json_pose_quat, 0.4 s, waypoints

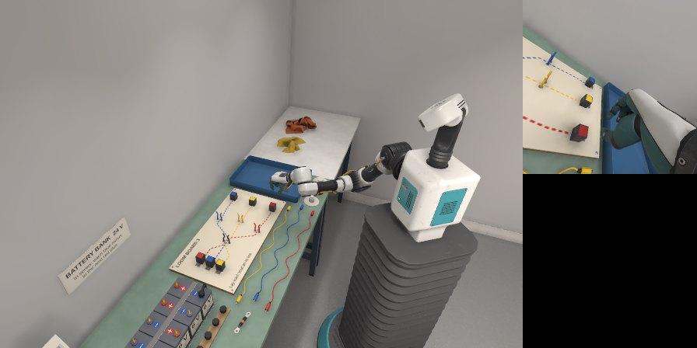R 409 -497 152, 7 -26 -96, 61 -75 25, 9, tips 15 30 124, 16 64 125, 6 44 75, -10 40 66, -22 39 59. Base. Camera 775 764 1200, -18 -79 -58, -97 23 -1
{"arm": {"position": [0.409, -0.497, 0.152], "rotation": [0.135, 0.936, 0.326, -0.010], "gripper": 0.009, "thumb": [0.015, 0.030, 0.124], "index": [0.016, 0.064, 0.125], "middle": [0.006, 0.044, 0.075], "ring": [-0.010, 0.040, 0.066], "little": [-0.022, 0.039, 0.059]}, "base": [0.000, 0.000, 0.000]}

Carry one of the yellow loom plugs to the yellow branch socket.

{"arm": {"position": [0.333, -0.497, 0.118], "rotation": [0.067, 0.885, 0.440, -0.134], "index": [0.015, 0.064, 0.125], "little": [-0.021, 0.039, 0.060]}}
